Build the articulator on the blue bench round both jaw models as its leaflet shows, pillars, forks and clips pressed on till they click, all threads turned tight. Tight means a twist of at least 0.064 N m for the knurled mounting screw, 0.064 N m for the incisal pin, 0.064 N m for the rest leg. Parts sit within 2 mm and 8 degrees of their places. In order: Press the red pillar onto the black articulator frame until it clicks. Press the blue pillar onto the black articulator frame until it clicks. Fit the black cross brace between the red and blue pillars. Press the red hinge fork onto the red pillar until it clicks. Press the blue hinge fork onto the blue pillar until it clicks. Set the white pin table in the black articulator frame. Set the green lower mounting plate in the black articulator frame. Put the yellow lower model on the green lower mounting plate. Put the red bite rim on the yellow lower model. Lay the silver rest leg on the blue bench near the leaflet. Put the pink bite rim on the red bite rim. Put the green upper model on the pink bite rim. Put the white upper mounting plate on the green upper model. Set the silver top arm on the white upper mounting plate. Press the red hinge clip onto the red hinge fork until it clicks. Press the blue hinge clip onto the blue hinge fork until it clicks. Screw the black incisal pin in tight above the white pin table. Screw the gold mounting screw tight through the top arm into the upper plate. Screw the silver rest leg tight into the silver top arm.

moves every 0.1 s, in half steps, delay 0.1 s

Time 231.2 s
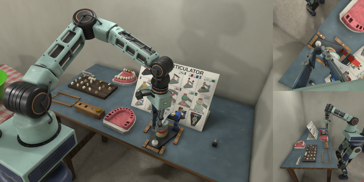C534 R524652411499600500461499592020e451557453

hold
hold
hold
R502498499
R503498498
hold
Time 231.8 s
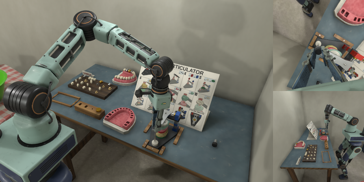C534 R524653411499600500473499596020e452559454

R502500499
hold
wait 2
R500498500500502500514
hold
hold
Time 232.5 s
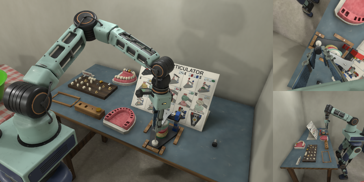C534 R524652411499600500473499596025e452559453

hold
hold
hold
R500478500
R498458501500496500500
R485462510500484500500e475480503
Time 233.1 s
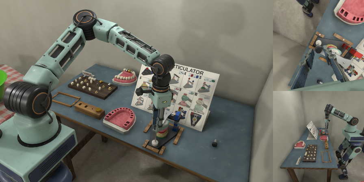C534 R524649411499600500473499596034e451558453

R470480520500470500500e462482509
R452490533500454500500e444474510
R441496541498440501512
R436502544498434501500
R432508546498430501500
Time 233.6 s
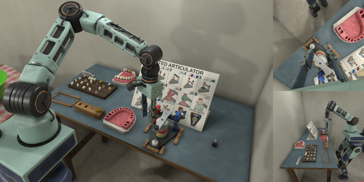C534 R513645419500600500437500578042e439551455

R432512546500430500500e427472496
R434516545501432502500
R435518547499432503500
R435518547499430503500
R435518547501430502500
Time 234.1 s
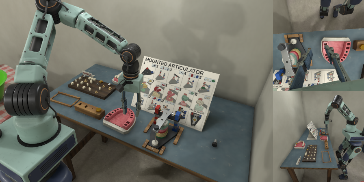C534 R494649431500600499402500522046e419542453

R434520545501432502500e445480480
R434520545500432500500
R435520547498432501500
R437518546499432503500
R435520547501432502500
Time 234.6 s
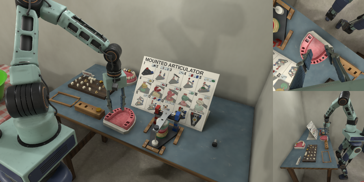C534 R476654444500600498410500457046e403536447

R435518547501432502500e467482477
R434518545501432502500e469488480
R436520544501432502500
R437518543500436500500
R448514538500446500500
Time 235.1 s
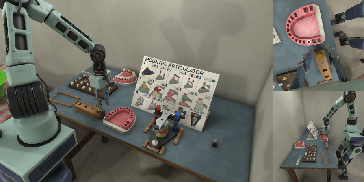C534 R457659456500600499455499411046e395531440

R462512529500460500500
R480506514501480502500
R493502505501494502500
R500500500
hold
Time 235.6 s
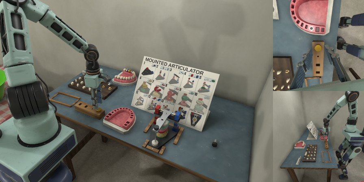C534 R450662461501600499479499402046e392530438

hold
hold
R501520502
R501538502501500502500
R501542502e515522529
R500534500
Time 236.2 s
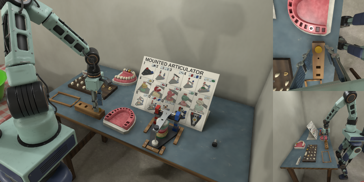C534 R451667462500600499479499402046e394532441

R500520500
hold
hold
R498498501500502500477
hold
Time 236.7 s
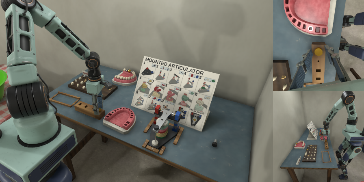C534 R451671462500600500478500402046e395535444

R500500500
hold
hold
hold
R500500500500500500496
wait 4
R500476500
R502454499500498500500
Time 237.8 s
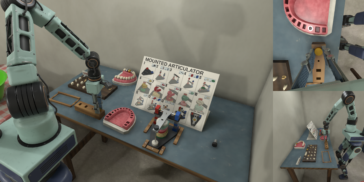C534 R451670462500600500478500403026e395535444

R510452493500490500500
R522464490500480500500
R541474482500462500500
R560480474500446500500e550482492
R571482469499436498500
